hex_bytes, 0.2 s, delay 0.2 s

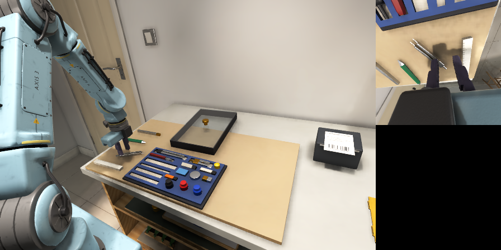R -294 431 668, 1 100 -1, -47 0 -88, 26. Base. Camera 499, -6 48 88, 99 12 0

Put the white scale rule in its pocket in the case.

6788E18688067EC7E7A2D800800800
